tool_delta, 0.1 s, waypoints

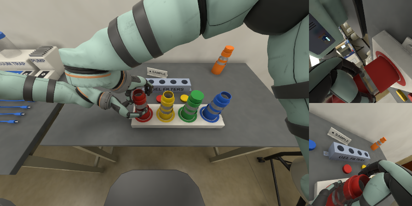R -55 294 241, 0 100 0, 77 0 64, 59, tips 13 4 104, 18 74 105, 4 75 105. L -52 347 234, 83 29 47, -49 0 87, 41, tips 13 -9 105, 17 -63 105, 3 -62 105. Base. Head 0 43. Camera 440, 0 81 59, 100 0 0

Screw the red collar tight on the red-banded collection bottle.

R500500500500500420499t501500500i500501500m500500500 L500500500500500500485t502466492i499521494m500512496 B500500500 E501500
